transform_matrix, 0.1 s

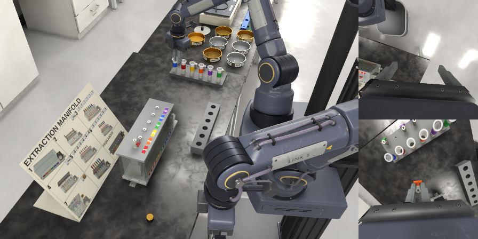R 439 -481 189, 1 0 -100, -77 64 0, 12. L 281 449 432, 0 0 -100, 0 100 0, 110. Base. Camera 334 807 1115, 5 -70 -71, -100 -8 0
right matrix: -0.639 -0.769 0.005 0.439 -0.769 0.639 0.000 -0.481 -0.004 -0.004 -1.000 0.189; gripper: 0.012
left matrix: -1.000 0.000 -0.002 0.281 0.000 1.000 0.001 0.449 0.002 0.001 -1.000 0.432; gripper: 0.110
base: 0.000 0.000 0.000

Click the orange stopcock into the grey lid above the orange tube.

right matrix: -0.734 -0.679 0.004 0.451 -0.679 0.734 0.000 -0.429 -0.003 -0.003 -1.000 0.200; gripper: 0.000
